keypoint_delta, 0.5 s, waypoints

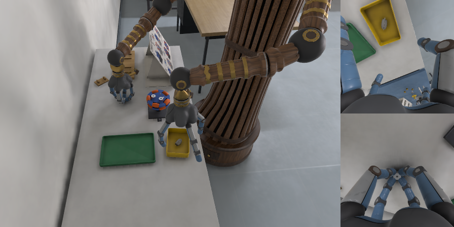R -256 973 977, 0 100 0, -13 0 -99, 17, tips 0 -19 178, 18 0 177, 0 18 178, -18 -1 178. L 64 807 586, 6 99 -16, 92 1 40, 148, tips 0 84 179, 146 0 158, 0 -84 179, -146 0 157. Base. Camera 991, 1 75 66, 100 -2 0

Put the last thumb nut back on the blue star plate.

R500463500494499485505499514t500513493i483500490m500481489r519500489 L500500500504500502496500498t500500500i501500500m500500500r500500501 B500500500
